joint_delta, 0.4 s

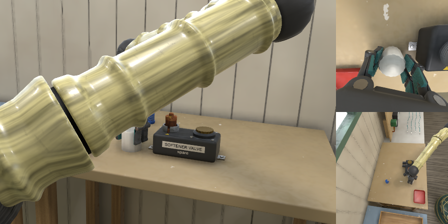R joints 140 55 36 110 -69 -72 -105, 678 -373 43, 1 -1 -100, -59 -81 0, 55. Torso joints 489. Base. Camera -311 -457 386, 96 -2 -26, -1 -100 4

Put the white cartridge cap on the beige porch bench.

R498501500500503500498518 B500500500
